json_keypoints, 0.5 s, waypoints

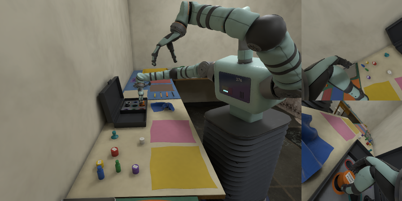R 422 -591 53, 0 1 -100, 48 88 1, 35, tips 13 13 104, 18 60 105, 3 61 105. L 497 -39 449, 0 0 -100, -100 0 0, 81, tips 13 10 103, 18 -89 104, 3 -90 105. Base. Camera 807 548 548, -35 -86 -38, -92 39 -4
{"right": {"points": [421.4, -591.9, 172.6, 408.6, -615.4, 52.4, 434.8, -567.1, 52.7], "thumb": [12.5, 12.7, 104.3], "index": [17.8, 60.1, 105.1], "middle": [3.1, 60.5, 105.5]}, "left": {"points": [496.8, -38.8, 568.8, 446.2, -38.6, 448.9, 546.8, -38.6, 448.7], "thumb": [12.7, 10.3, 103.3], "index": [17.8, -89.0, 104.3], "middle": [3.4, -89.5, 105.2]}, "base": [0.0, 0.0, 0.000]}

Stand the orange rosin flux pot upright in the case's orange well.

{"right": {"points": [419.2, -594.0, 168.4, 409.7, -611.3, 48.4, 429.0, -575.8, 48.5], "thumb": [12.5, 27.7, 101.3], "index": [17.3, 52.0, 103.2], "middle": [3.4, 54.8, 103.8]}, "left": {"points": [496.9, -38.8, 568.3, 446.4, -38.7, 448.4, 547.0, -38.7, 448.2]}}
